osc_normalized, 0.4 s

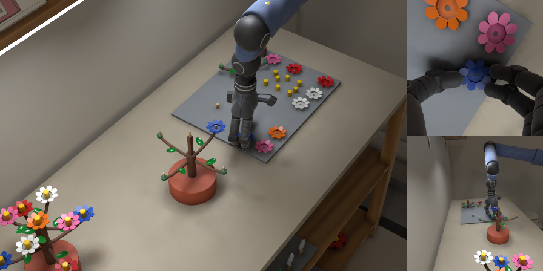R 727 -140 19, 0 4 -100, -11 99 4, 33, tips 0 -29 159, 15 29 160, -15 25 160. Base. Camera 306 1153 1390, 27 -65 -71, -93 -36 -3

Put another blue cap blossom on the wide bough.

[-0.001, -0.003, 0.105, 0.000, 0.000, 0.000, 0.76, 0.000, -0.008, 0.005, 0.000, 0.000, 0.000, 0.000, 0.000, 0.000, 0.000, 0.000, 0.000]
